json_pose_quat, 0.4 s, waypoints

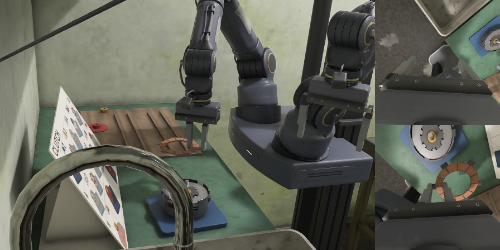R 373 134 147, -3 1 -100, 85 -52 -3, 27. L 178 422 280, 0 0 -100, 71 -70 0, 110. Base. Camera 708 1115 611, -28 -89 -37, -96 28 6
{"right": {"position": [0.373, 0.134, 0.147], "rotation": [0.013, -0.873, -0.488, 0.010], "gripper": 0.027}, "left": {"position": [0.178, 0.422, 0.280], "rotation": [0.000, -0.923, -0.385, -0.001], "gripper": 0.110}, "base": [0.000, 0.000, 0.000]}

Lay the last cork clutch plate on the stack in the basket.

{"right": {"position": [0.382, 0.244, 0.140], "rotation": [0.017, -0.852, -0.522, 0.006], "gripper": 0.001}}
